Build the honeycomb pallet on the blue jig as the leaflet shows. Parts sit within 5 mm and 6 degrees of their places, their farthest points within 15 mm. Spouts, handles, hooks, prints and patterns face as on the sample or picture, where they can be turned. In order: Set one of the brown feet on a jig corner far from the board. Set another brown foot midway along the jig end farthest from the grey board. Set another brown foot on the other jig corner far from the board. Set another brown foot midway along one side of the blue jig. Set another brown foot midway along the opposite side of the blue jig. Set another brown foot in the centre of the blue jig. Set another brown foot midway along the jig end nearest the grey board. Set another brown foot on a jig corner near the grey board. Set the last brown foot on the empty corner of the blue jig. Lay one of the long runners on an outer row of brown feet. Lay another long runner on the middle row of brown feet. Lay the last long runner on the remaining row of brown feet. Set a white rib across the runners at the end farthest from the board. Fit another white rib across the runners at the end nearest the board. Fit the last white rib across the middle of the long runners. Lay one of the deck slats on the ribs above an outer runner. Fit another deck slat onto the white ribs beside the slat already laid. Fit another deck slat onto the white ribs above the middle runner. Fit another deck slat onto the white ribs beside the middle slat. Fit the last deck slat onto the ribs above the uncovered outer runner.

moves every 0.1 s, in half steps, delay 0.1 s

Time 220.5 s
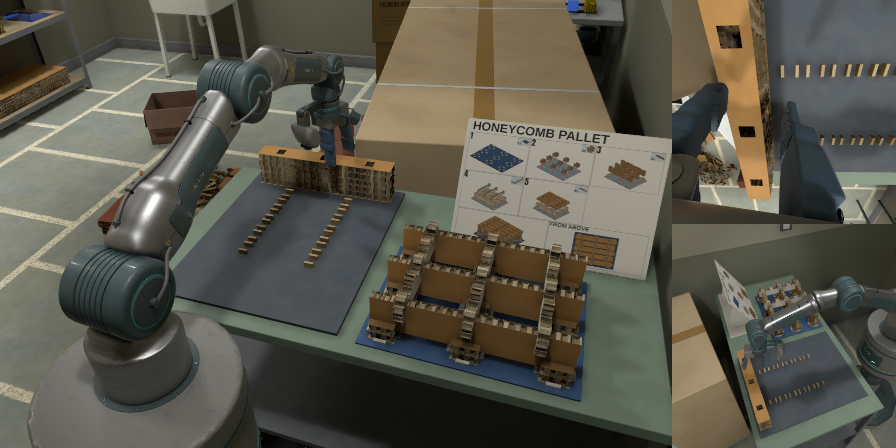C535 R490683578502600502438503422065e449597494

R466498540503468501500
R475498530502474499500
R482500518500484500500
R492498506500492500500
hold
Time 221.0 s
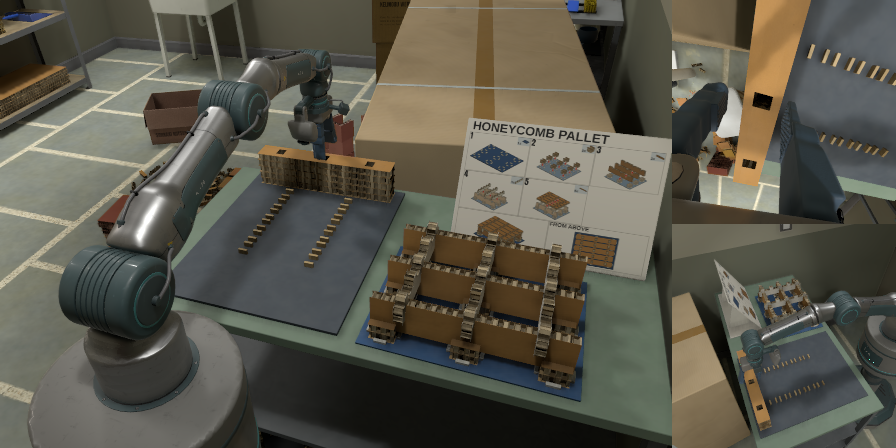C535 R482684590502600502463503407065e446608500

hold
hold
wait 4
R498502494
R498508494
R499518496
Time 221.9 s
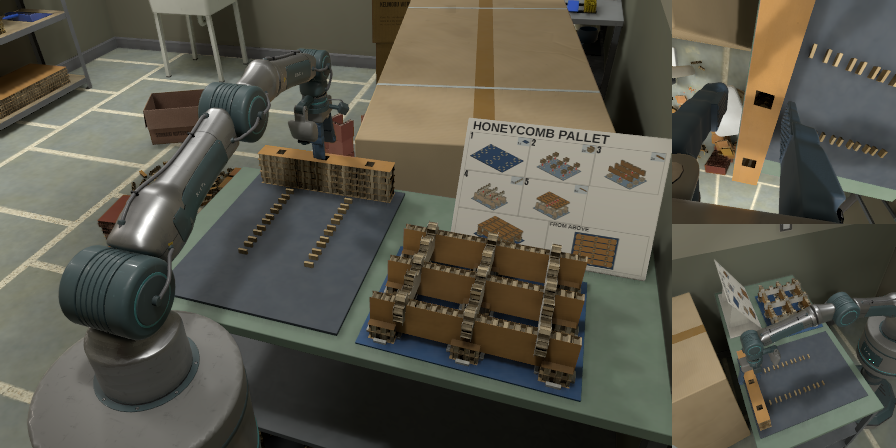C535 R482684590502600502465503407065e446609500

R497526499
R497528499
R498522501
R500516500
R499508498
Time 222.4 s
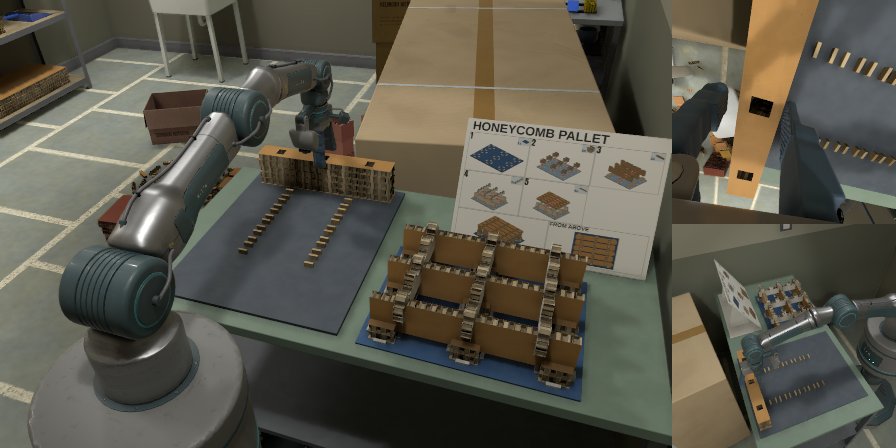C535 R482691590502600502465503407065e447612501

hold
hold
hold
R499498496502500499482
hold
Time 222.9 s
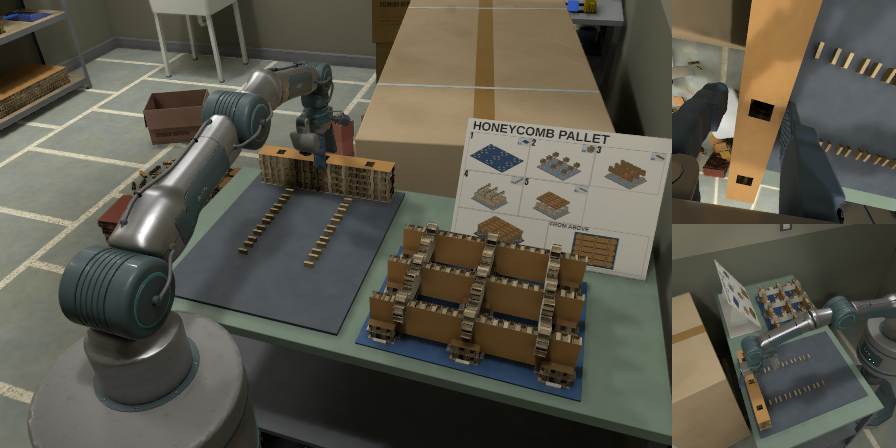C535 R482692591502600502465503407065e447613501

hold
hold
R497498497
hold
R497498497500500500493
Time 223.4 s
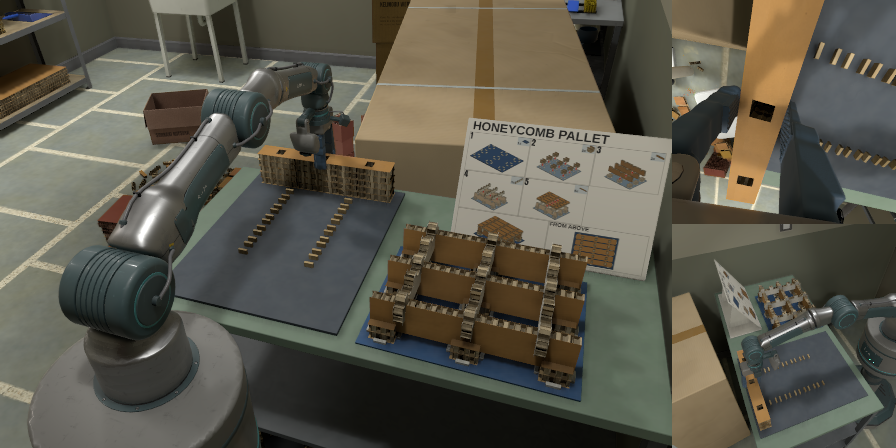C535 R482692591502600503465504407052e447612501

R497498497500500500504
hold
hold
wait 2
R499488496
R500474494
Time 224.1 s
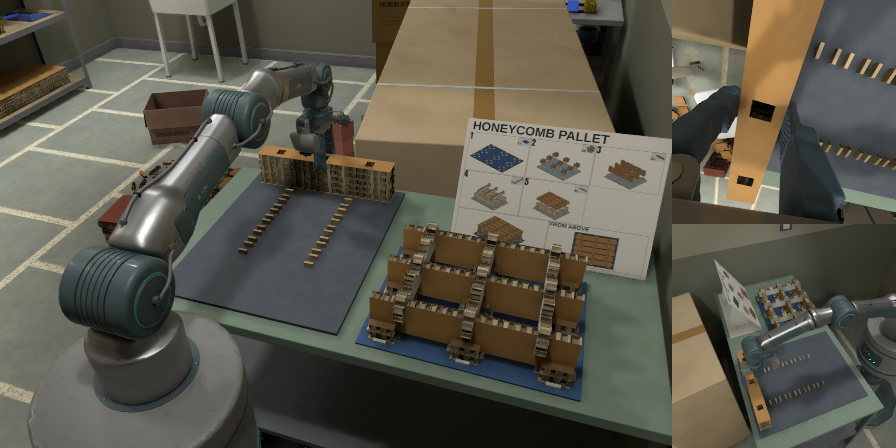C535 R482692591502600503465503407051e447613501

R510454481
R524442467
R541436450
R551438438
R559438431
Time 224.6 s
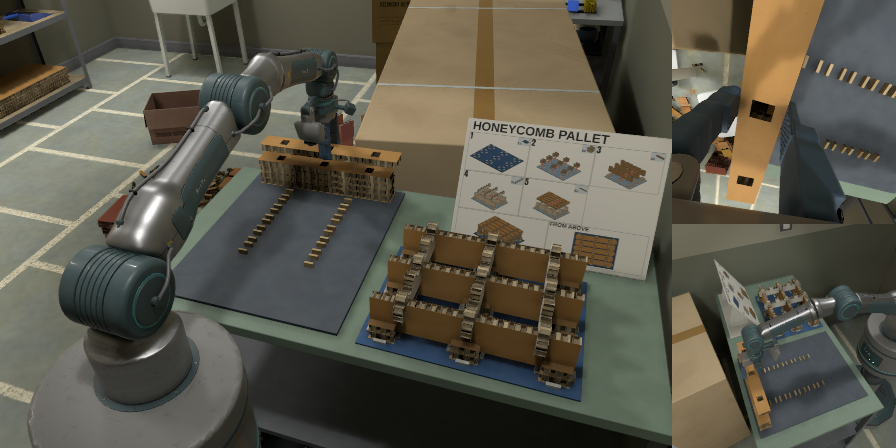C535 R487681585502600503465504407051e449601496

R559438429
R559438429
R559438431
R561440430
R561444430
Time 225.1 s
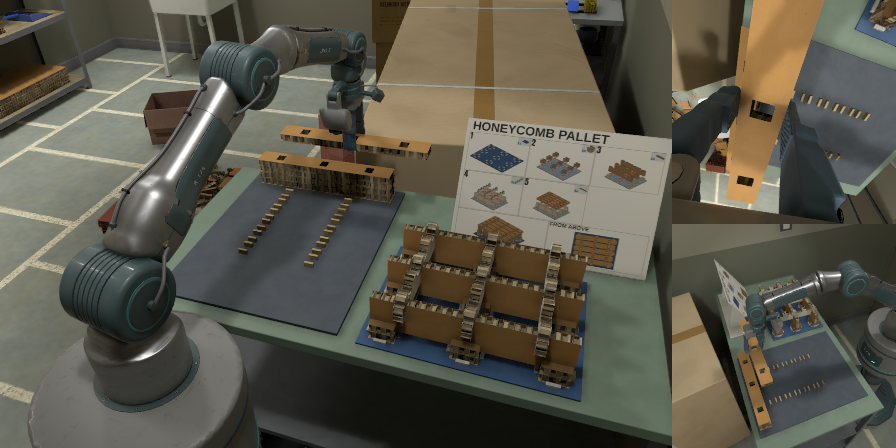C535 R504665566502600504465504407051e455584483

R560460428
R562478427499502498500
R565500424
R566514421
R568524420
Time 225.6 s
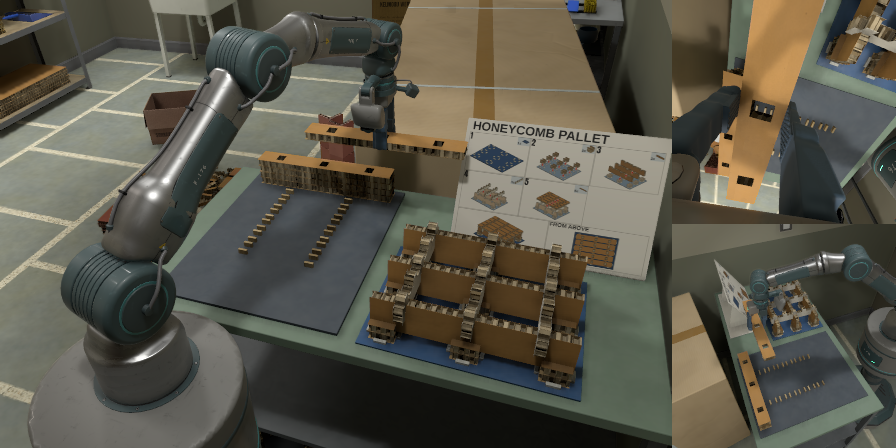C535 R520657549502600503464504407051e462576472

R568524420
R568524420498502501500
R568524420
R568526422
R568526421
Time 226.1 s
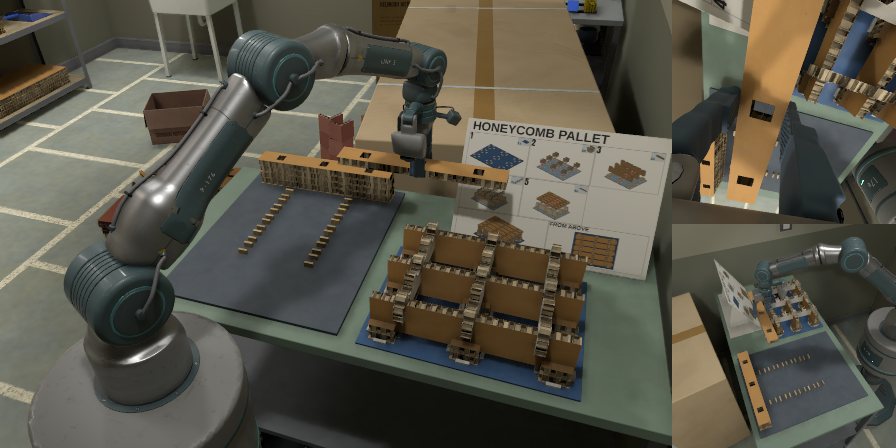C535 R541665526501600503463503407051e472576463

R568524421
R568524421
R568524421
R566526422
R563526426
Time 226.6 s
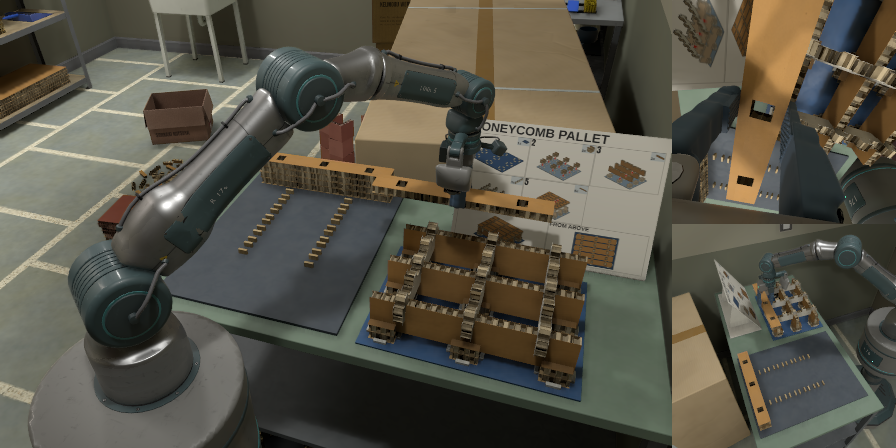C535 R560673505501600503463503407051e483581454

R555526433
R539526452
R521526472
R508520488
R500512496
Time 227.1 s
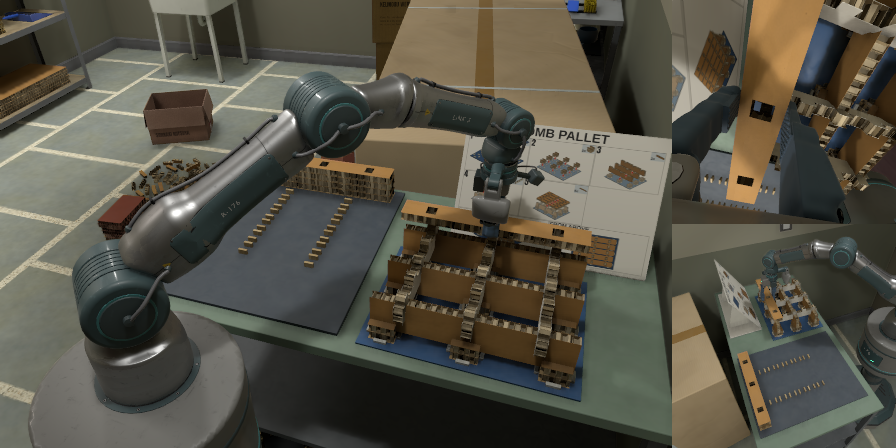C535 R573681490501600502463503407051e491588448

R497502499
hold
hold
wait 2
R496496500
hold
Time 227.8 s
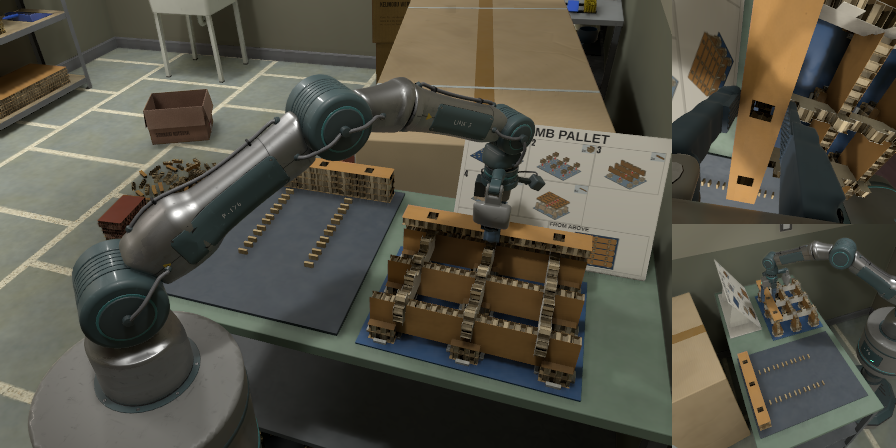C535 R574683490501600502463503407051e492589448

hold
R497496499
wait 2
R497500499
R498504501
R498510501
R498516501
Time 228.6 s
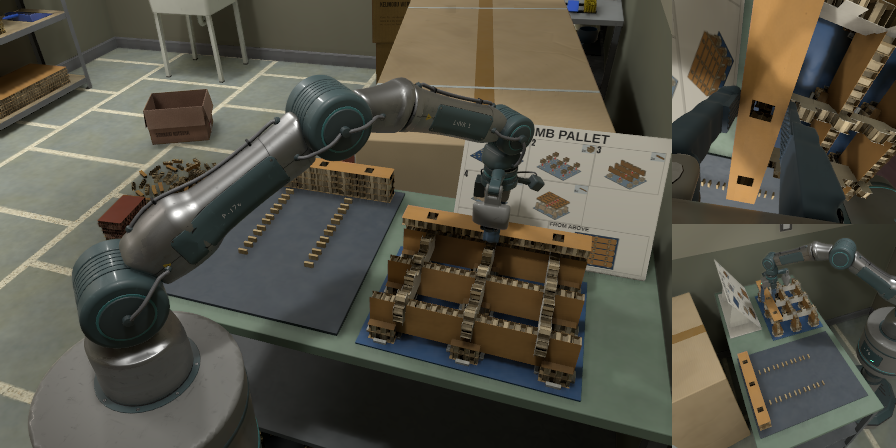C535 R574683490501600502463503407051e492590448

R497522499
R497524497
R497520497
R497512499
R497510499
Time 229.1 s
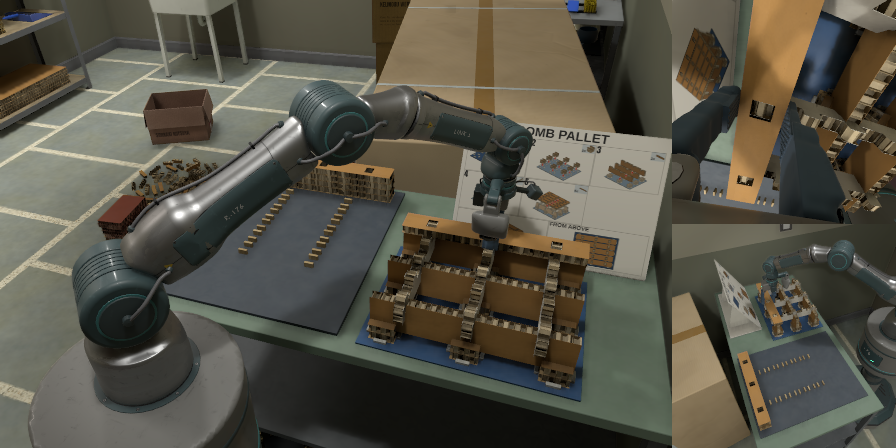C535 R574689490501600502463503407052e493592449

hold
hold
R497504499
R497498499500500500513
R496496500
hold
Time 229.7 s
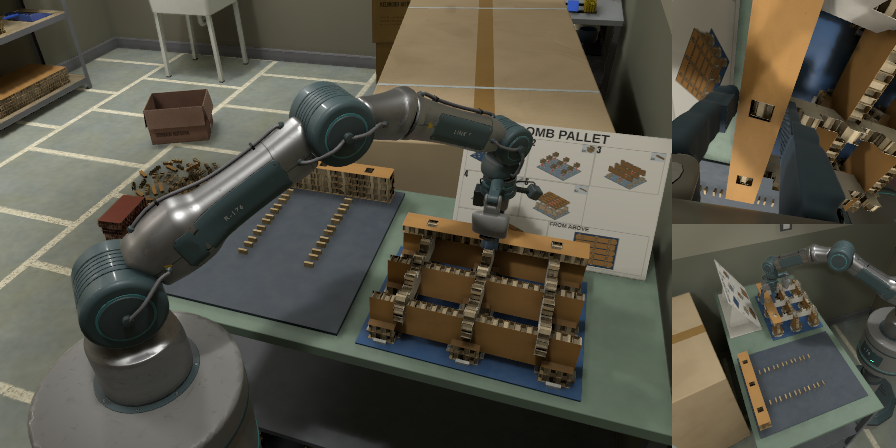C535 R574689490501600502463502407063e493592449

hold
R497494497
R496496495
R497496493
R495496493
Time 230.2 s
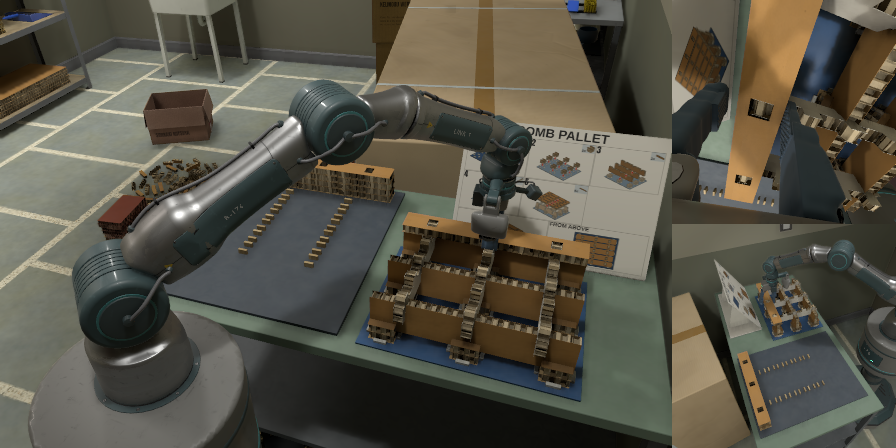C535 R574689490501600502463503407065e493592449

hold
hold
hold
R499490498
R497480499
R494464502
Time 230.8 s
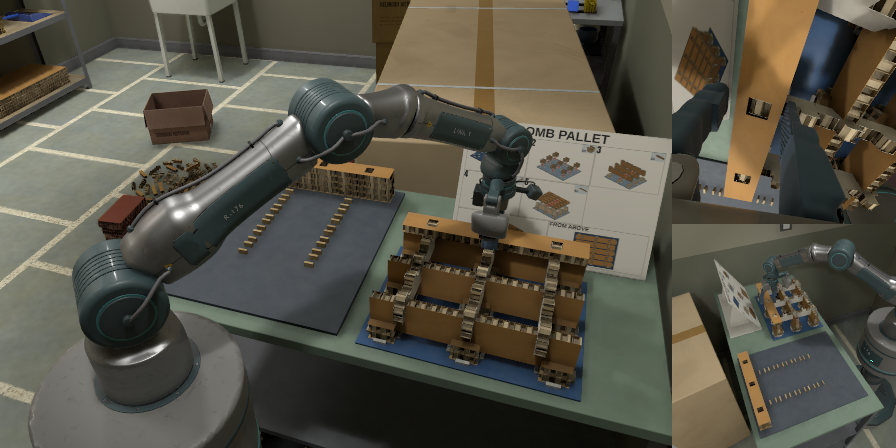C535 R574688490501600502463503407065e492591449

R487456510
R472460526
R454474546
R438488561
R431496570
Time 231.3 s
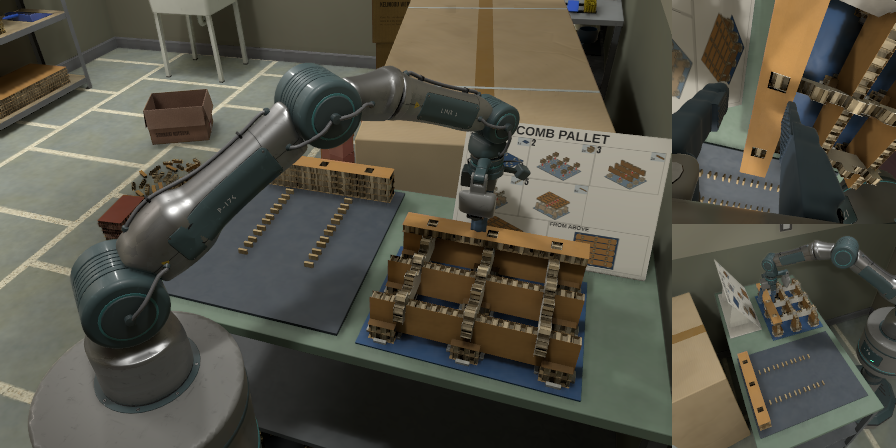C535 R566680497501600502463503407065e488585451

R428500574
R426500575
R426500575
R426502575
R428504574
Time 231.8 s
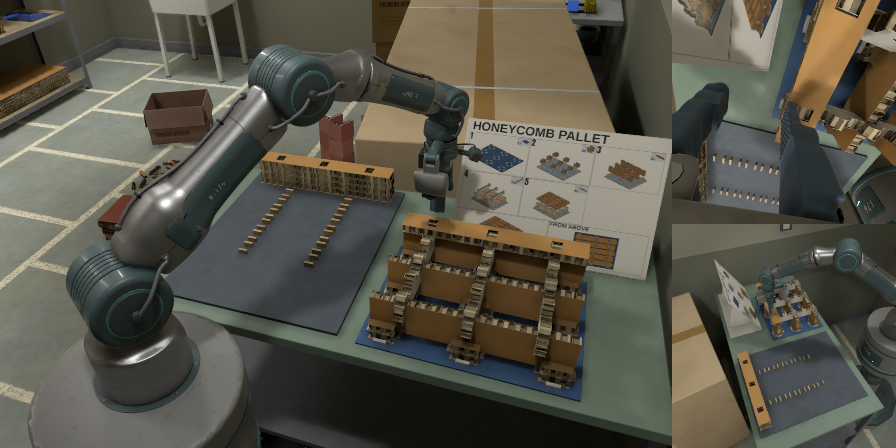C535 R547680518502600502463503407065e478581460

R428504574502498499500
R429504576
R427504576
R426506574501500502500
R428506573
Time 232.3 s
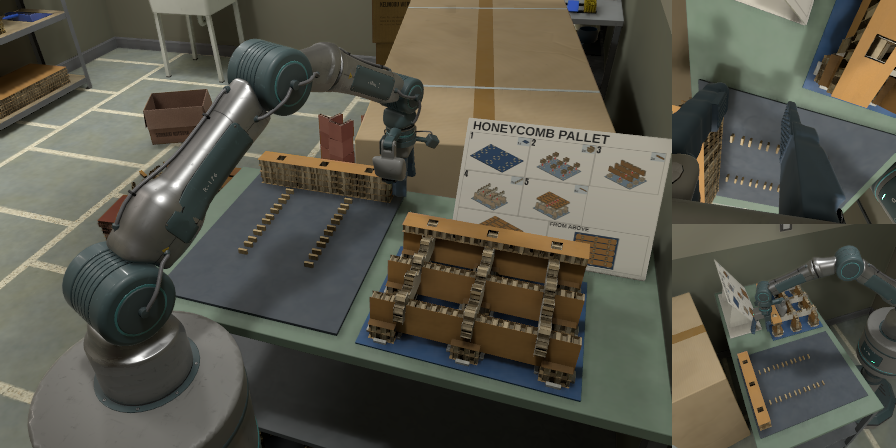C535 R528683539502600502464503407065e469581471

R428506575
R428508575
R428506573
R428506573
R428504575
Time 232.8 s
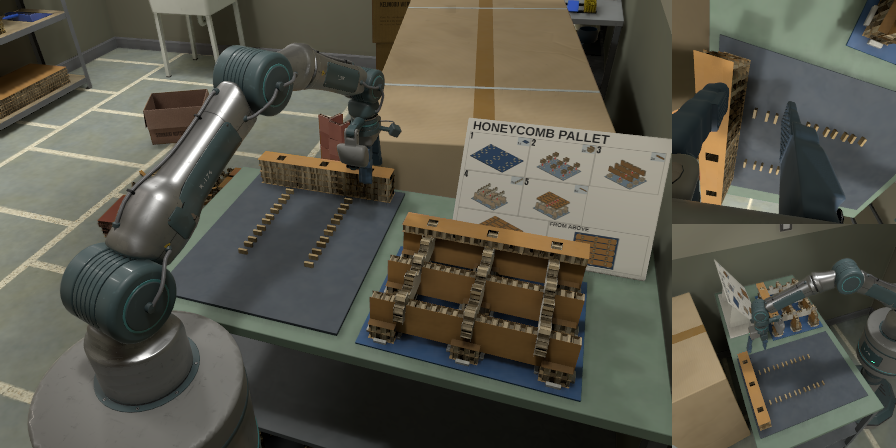C535 R509685559502600502464503407065e460587482

R428506573
R428506573
R428506573
R430508573
R436506566502498499500
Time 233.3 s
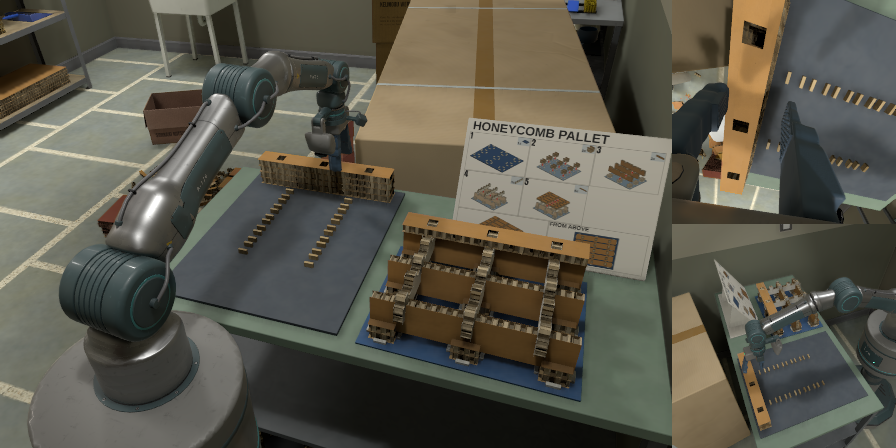C535 R490687580502600502464503407065e452598493

R452504547
R468500529
R483498513
hold
hold
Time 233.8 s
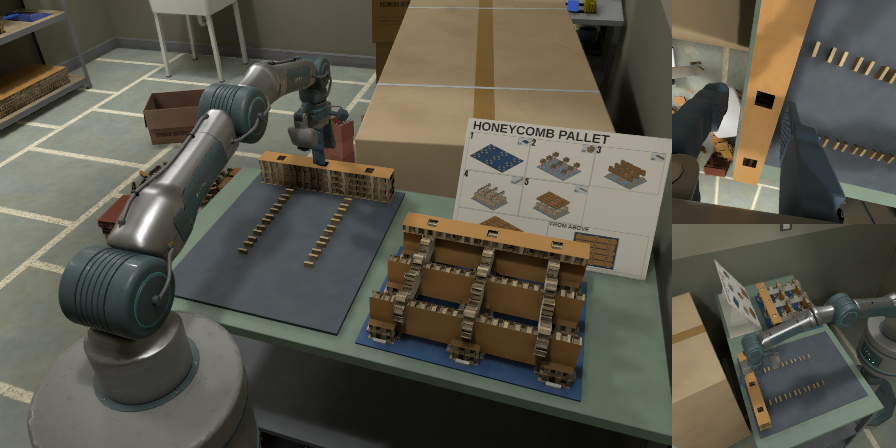C535 R481689590502600503464503407065e446609500

hold
R499498496
hold
R500500496
hold
hold
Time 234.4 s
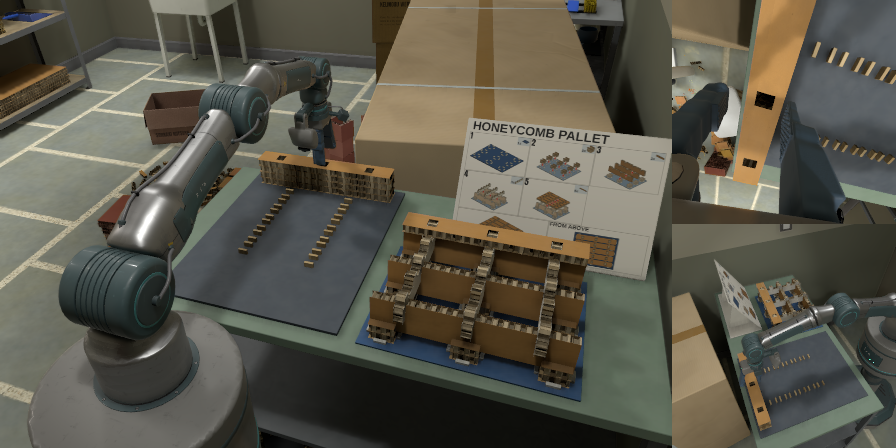C535 R481689590502600503464503407065e446609500

hold
R496500495
R496506495
R497516497
R497526497
R497528499
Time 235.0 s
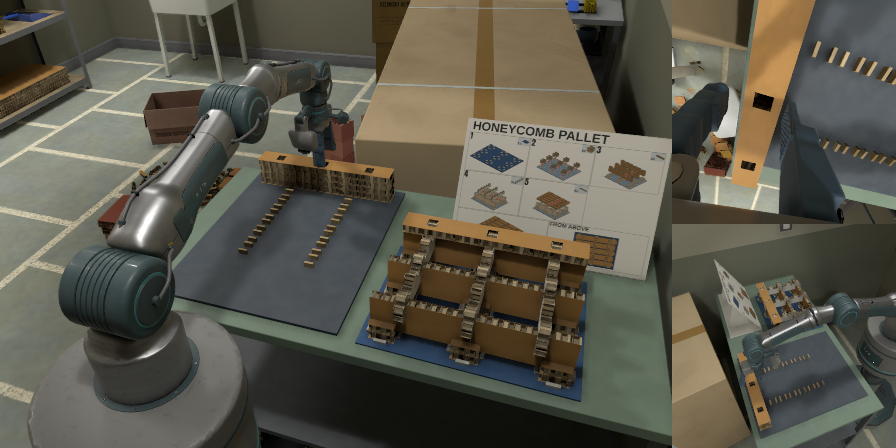C535 R481691590502600503464504407065e446610500

R497524499
R498516501
R500508500
hold
hold
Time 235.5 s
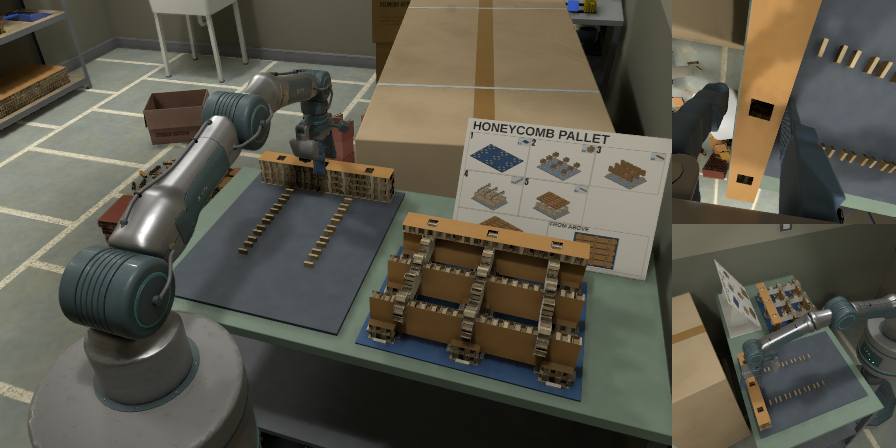C535 R481697591502600503464503407065e447614501

R497496497500500500482
hold
hold
R498498494
hold
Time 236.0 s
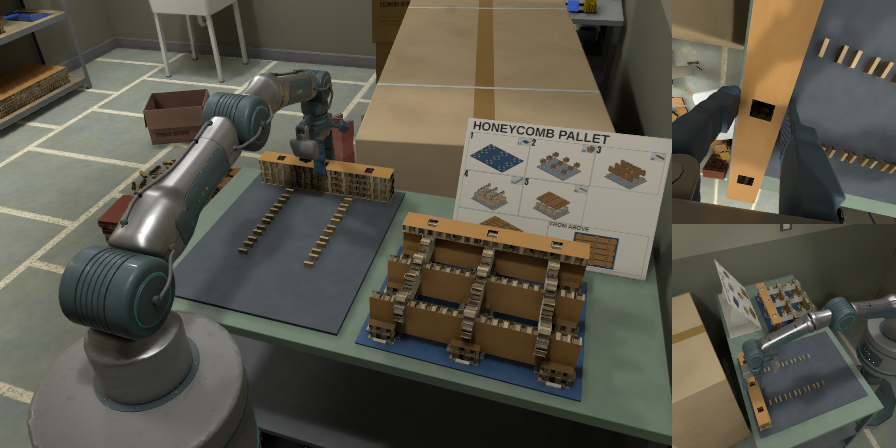C535 R481697591502600503464503407052e447614501

R498498494500500500493
R499498496500500500504
hold
hold
hold
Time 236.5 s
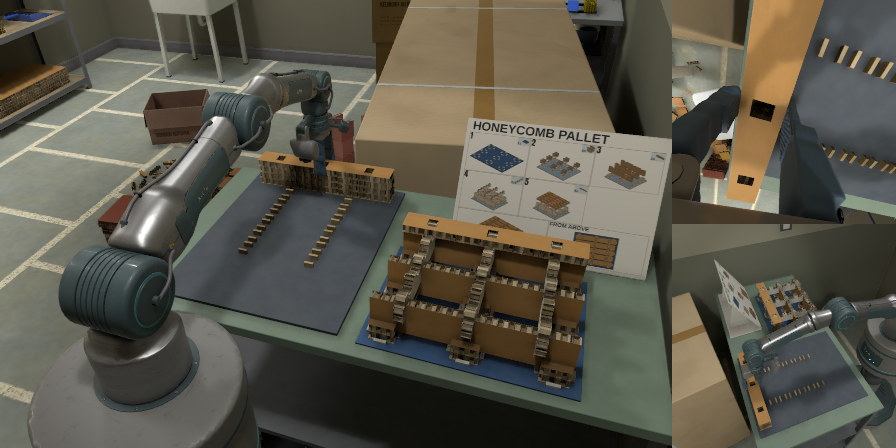C535 R481697591502600503465503407051e447614501

hold
R500488494
R503476490
R514460475
R527448458
R543442439
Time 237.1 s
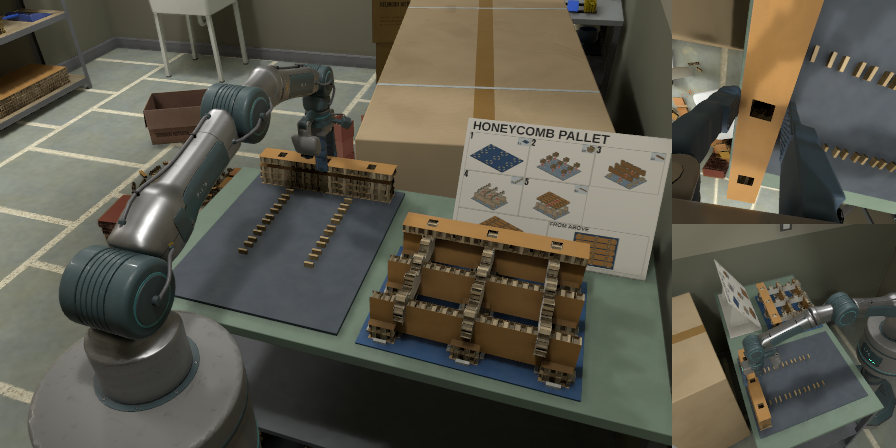C535 R484692588502600503464504407052e447609500

R551444427
R554446422
R554444422
R554444424
R554446424
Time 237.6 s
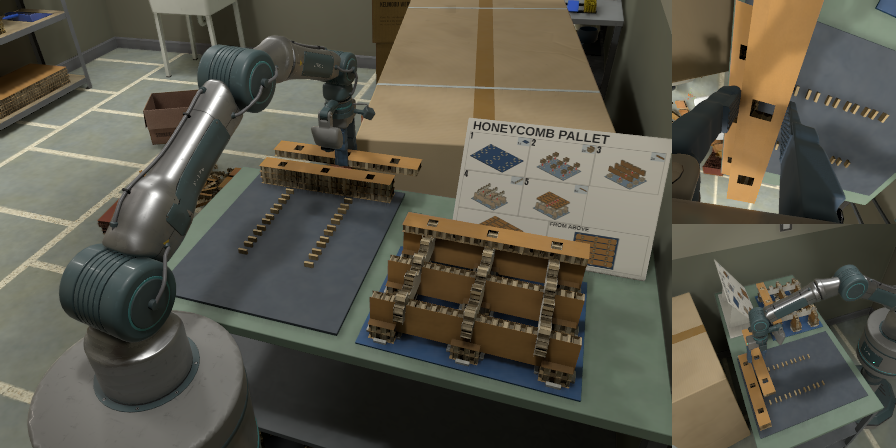C535 R498677568502600504465504407052e453587487

R556450421
R556454421
R557470419498502501500
R559486418
R562500416
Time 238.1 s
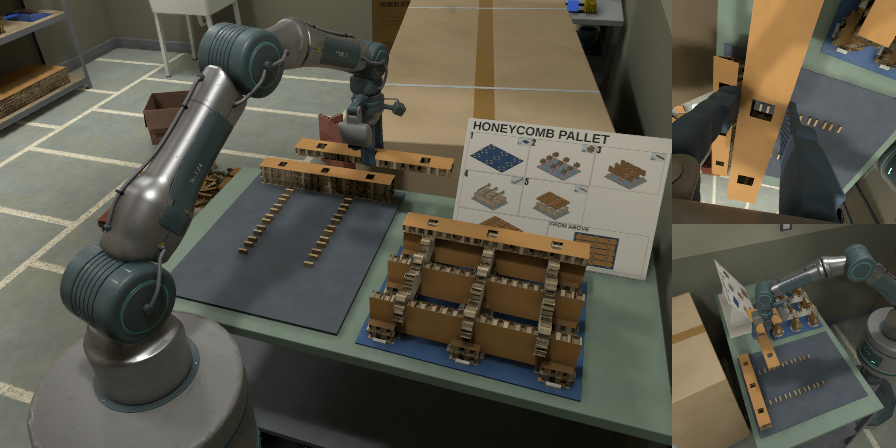C535 R514667547501600503464503407052e458575474

R561508414
R561510414
R561512414
R561512414499502498500
R561510414
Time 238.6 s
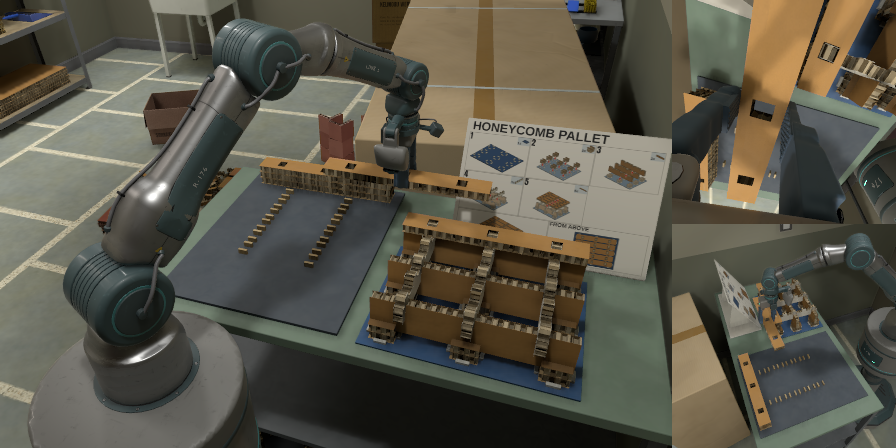C535 R530670527501600503464503407052e466571462

R562510413
R562512413
R560512414
R560512414
R560512414
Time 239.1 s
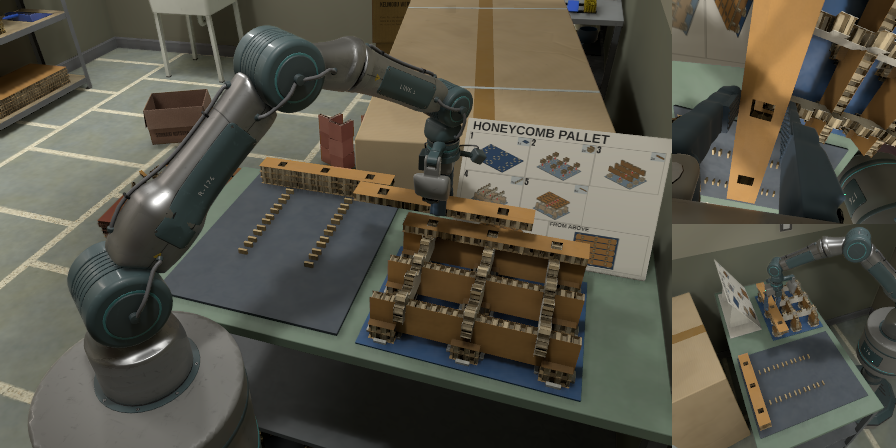C535 R549674501501600503463503407052e475571452

R561512415
R560512418
R555512422
R540516439
R528518461499502498500
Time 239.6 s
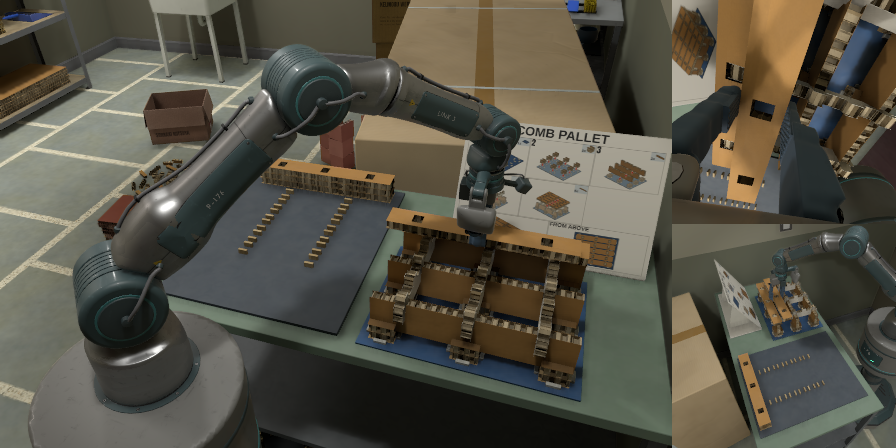C535 R564678481501600503463503407052e484576443

R512516480
R501512493
hold
hold
hold
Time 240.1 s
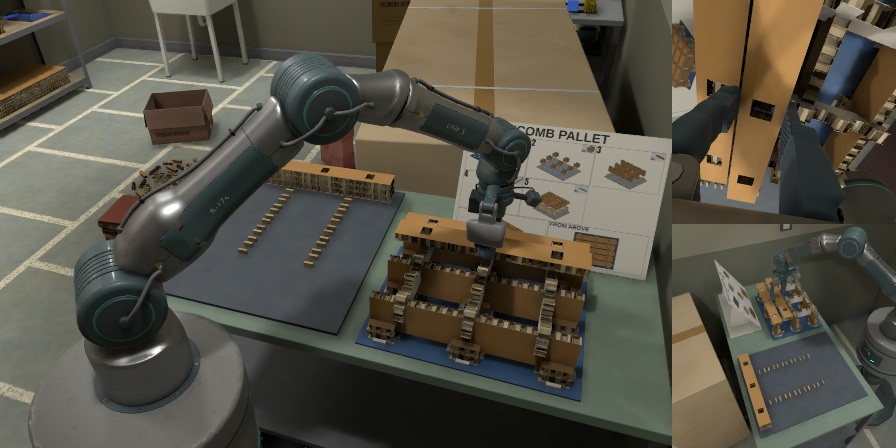C535 R568683476502600502462503407052e487578441

hold
hold
R496496502
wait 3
R497498499
R497502499
R497508499
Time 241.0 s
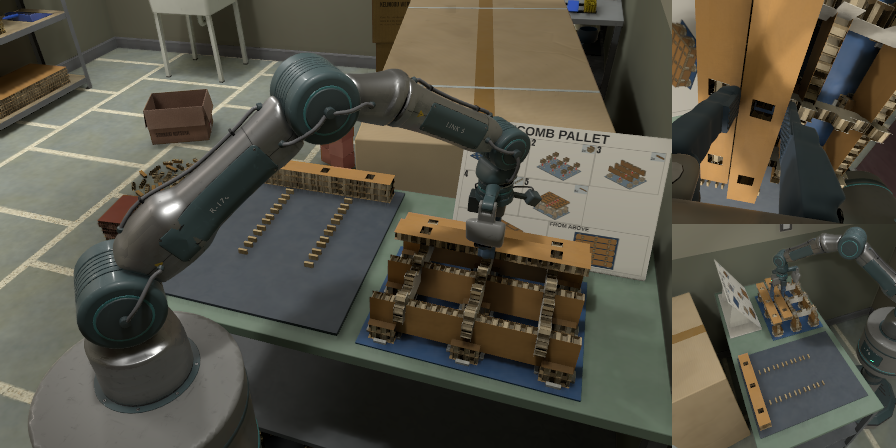C535 R568683476502600502462503407052e487578441

R497512499
R497510499
R497506499
hold
R497500499
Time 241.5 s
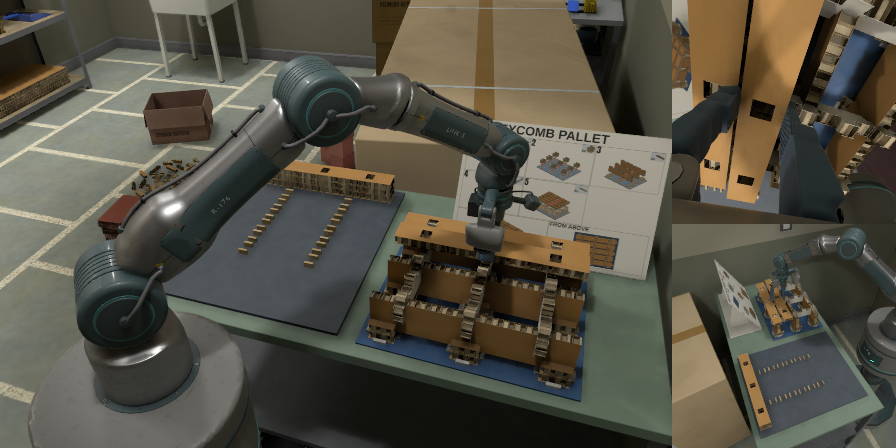C535 R568685476502600503462503407052e488579441

hold
hold
R497498499500500500510
R497498499500500500509
hold
hold
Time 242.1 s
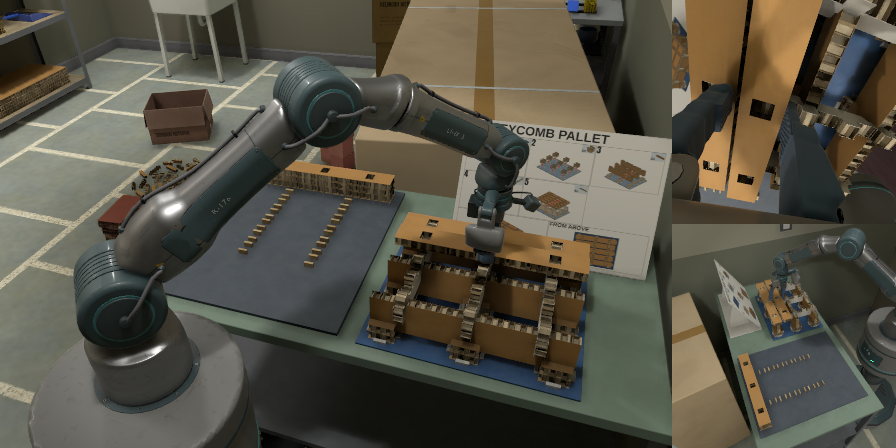C535 R568686477502600502462503407061e488580441

R497496497
R495494493
R494494491
hold
hold
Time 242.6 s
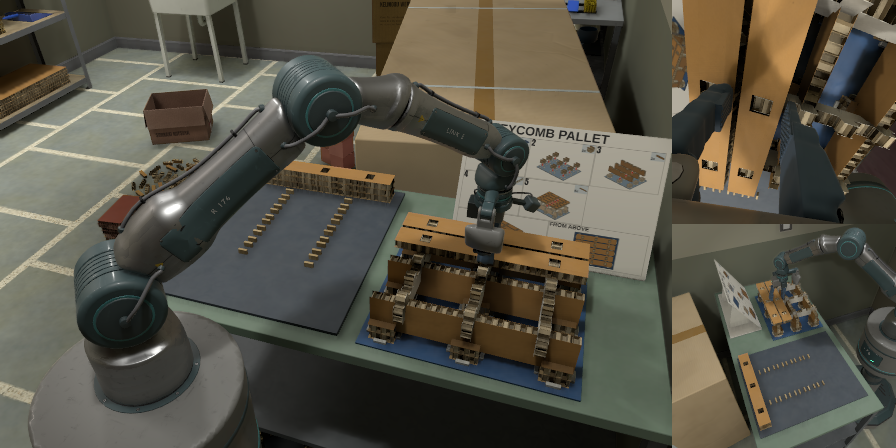C535 R568686476502600502462503407061e488579441

hold
R497490499
R497480499
R497466503
R494458511
R489462531498500501500
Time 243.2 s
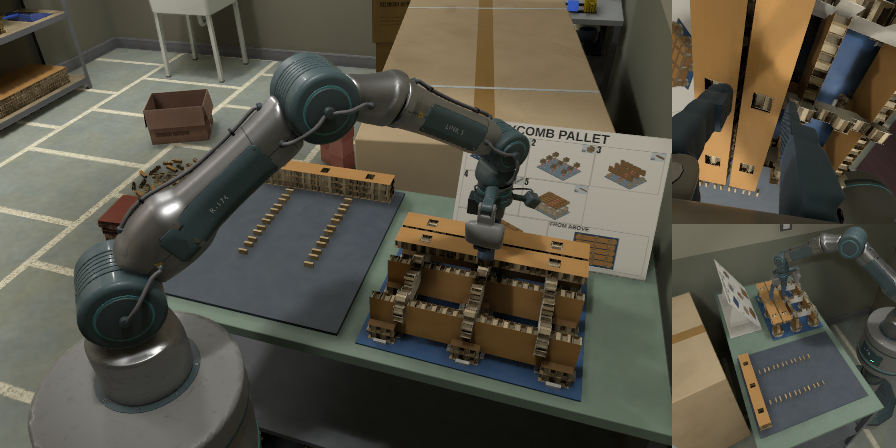C535 R568682476502600502462503407061e487578441

R484478545496500502500
R484500545496500502500
R488516533496500502500
R493524516
R495526504
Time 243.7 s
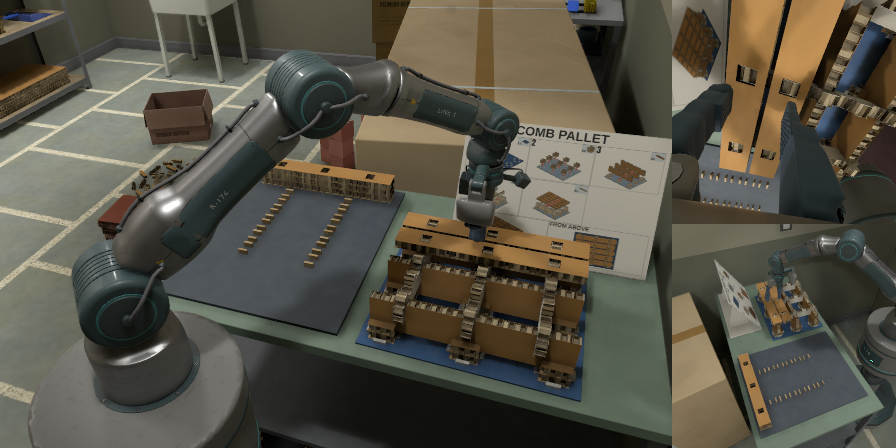C535 R565679486501600499462500407061e486579446

R497524499
R497520497
R497514497
R497508499
hold
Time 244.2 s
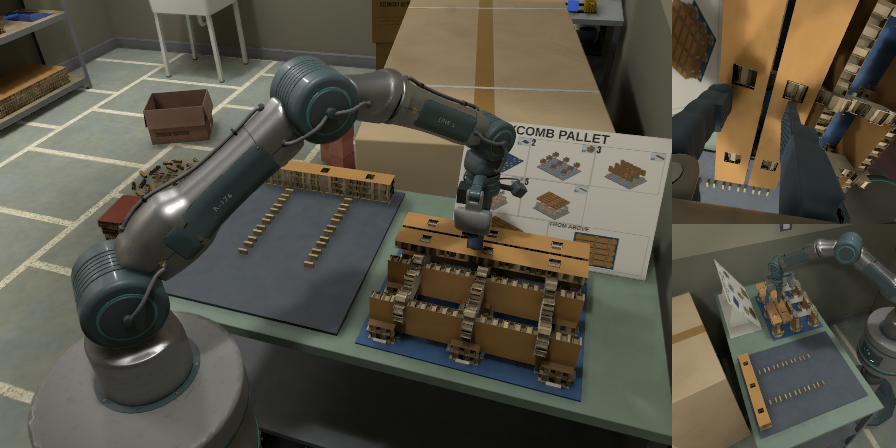C535 R565685487501600500462500407061e487582447

hold
R497500499
R497490499
R493470503
R487452510
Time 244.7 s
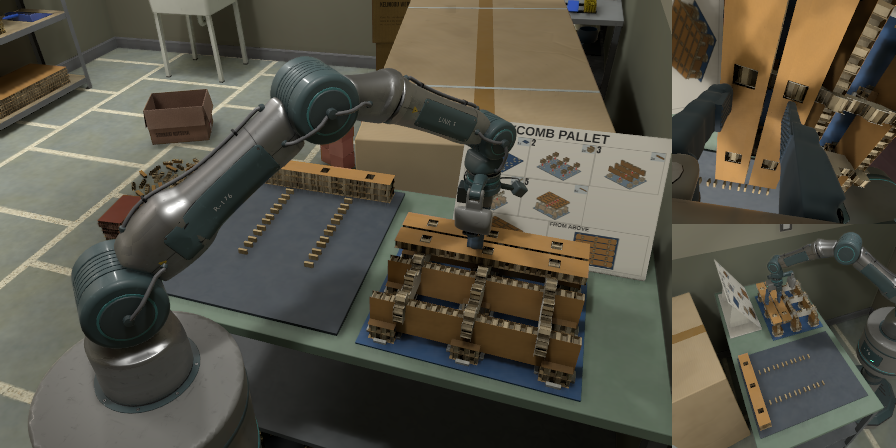C535 R565684487500600499462499407061e487582447

R469458530
R454476551502500499503
R441494572
R431502580500500500504
R428506583500498500500
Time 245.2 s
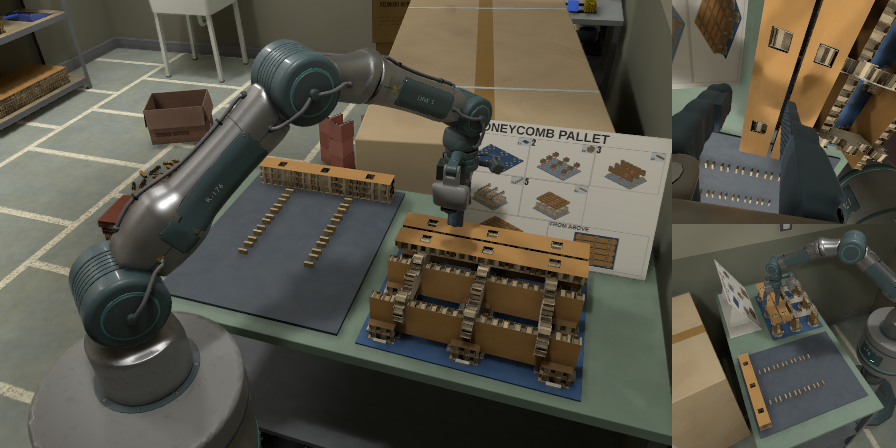C535 R554678500501600500462500407065e480576451

R428506583
R428506583
R428506585
R430508584503500501500
R430510584503500501503
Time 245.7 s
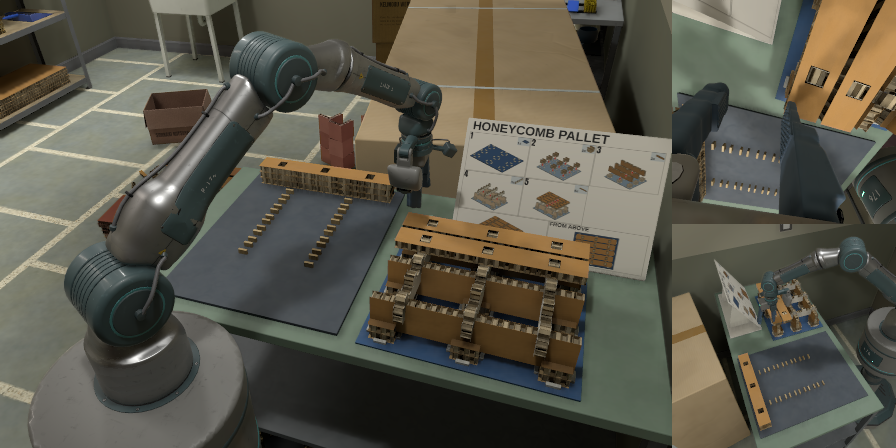C535 R535680523501600500463500407065e471576463

R429512582502500499503
R428514583502498499500
R429514582
R430514584
R430516583503500501500
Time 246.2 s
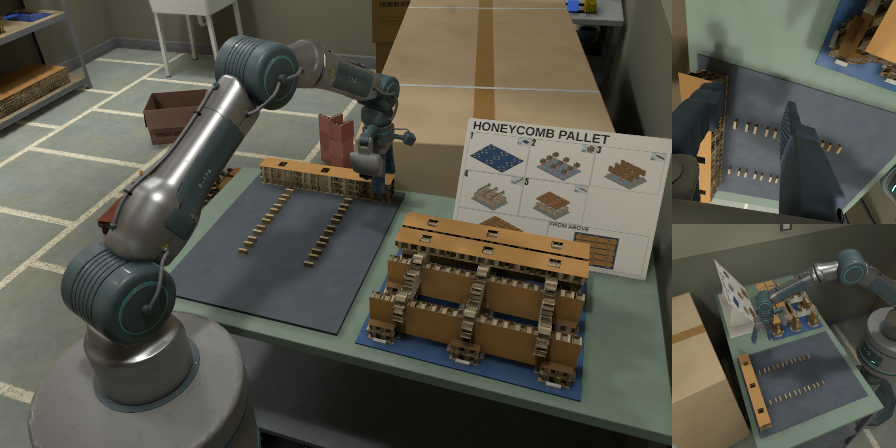C535 R516685546502600501464501407068e463581475

R429514582
R429514582
R429514582
R430514583502498499500
R430514583
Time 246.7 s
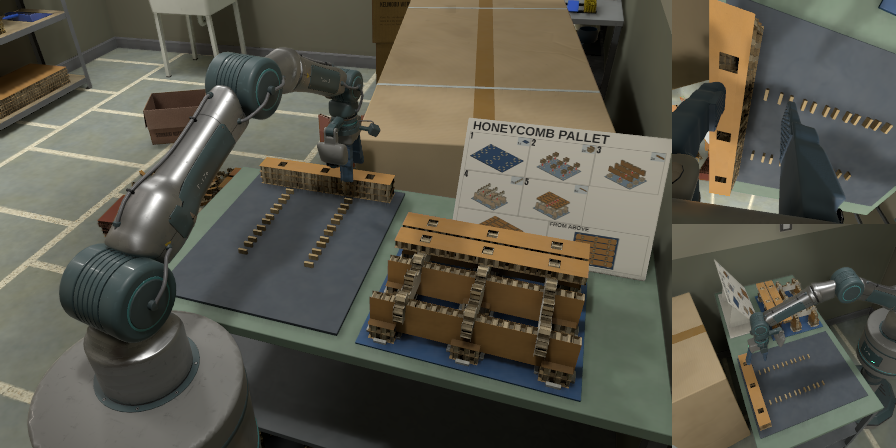C535 R498689569501600501464502407068e455591488

R430514581
R436514574
R451510557
R467506536
R482500515504500500500
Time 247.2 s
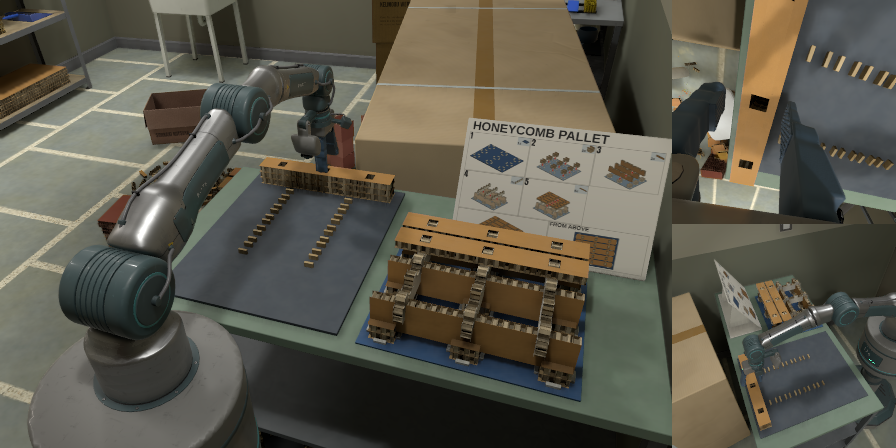C535 R482693589502600501464502407068e447609500

hold
hold
hold
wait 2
R500498496
hold
